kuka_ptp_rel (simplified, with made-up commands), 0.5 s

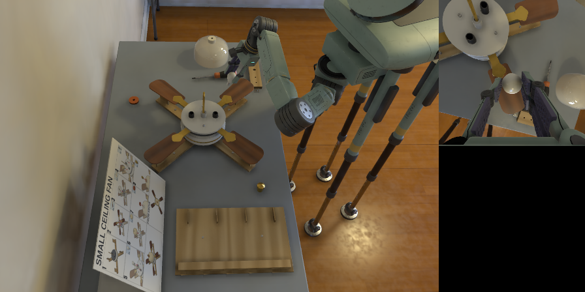R joints -38 109 58 135 74 92 -106, 521 -210 977, 32 -17 -93, 2 -98 19, 36. Torso joints 587. Base. Camera 1072 824 2042, -27 -54 -79, -92 39 5

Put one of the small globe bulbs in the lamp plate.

PTP_REL {A1 -7.47, A2 0.97, A3 5.18, A4 -8.89, A5 -3.75, A6 0.77, A7 -22.74}
GRIP(34.1)
